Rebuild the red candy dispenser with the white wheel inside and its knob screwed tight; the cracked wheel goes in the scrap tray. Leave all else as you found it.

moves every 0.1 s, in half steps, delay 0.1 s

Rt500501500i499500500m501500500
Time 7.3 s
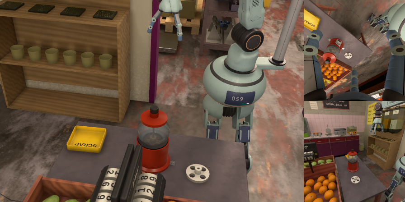C534 R524639591500600499600500503142t500418647i571541647m429541647e606569619

R498504489500502500500t500512500i490494500m510494500
R495512472500506500500
R493520454500514500500t500511499i491495499m509495499
R492522442500524500500t500507499i491495499m509495499
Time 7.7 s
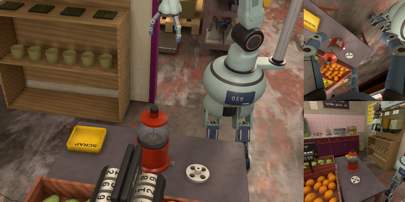C534 R523642585500600499600500497123t500430647i561535647m439535647e603570617

R491524438500532500500t500506500i490495500m510495500
R490526436498536501500t500505500i490494500m510494500
R490526436498538501500t500506500i489494500m511494500
R492528435500538500500t500507500i490494500m510494500
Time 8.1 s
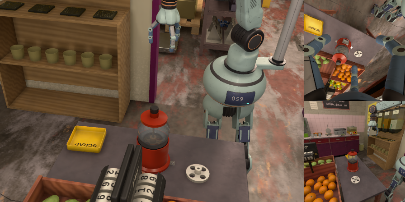C534 R521647572500600500596500471101t500437647i549529647m451529647e597573611

R492526435500536500500t500508500i490494500m510494500
R490526436498536501500t500508500i490494500m510494500
R491526438498538501500t500508500i490494500m510494500
R491526438498538501500t500509500i490494500m510494500
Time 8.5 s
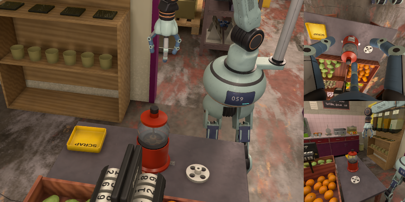C534 R519652559500600500586500449080t500446646i539523647m461523647e592576606

R490526436498536501500t500510500i490494500m510494500
R490526436499536498500t500512500i496497500m504497500
R490526436499538498500t500512500i496498500m504498500
R490526436498538501500t500511500i498499500m502499500
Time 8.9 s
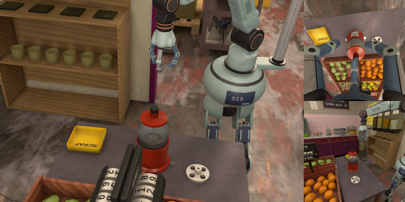C534 R516658544501600500565500424055t500461647i530517647m470517647e584584596

R491526438498536501500t500508498i487492496m513492496
R491526438498538501500t500504500i499499500m501499500
R490526436500538500500t500509498i489493496m511493496
R490526436500536500500t500500501i505503502m495503502
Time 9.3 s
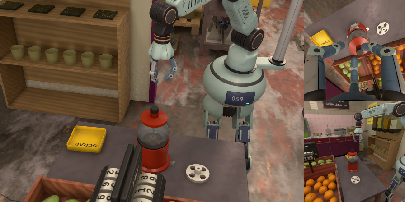C534 R514664530500600500542500409039t500469646i523513645m477513645e578593587

R492526440498534501500
R492524442498530501500
R493520451498520501500
R494518463500510500500
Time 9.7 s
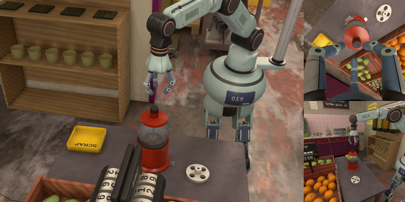C534 R512669517500600500521500402046t500468646i527515647m473515647e573603579

R496510476
hold
R500500500498500501500
hold
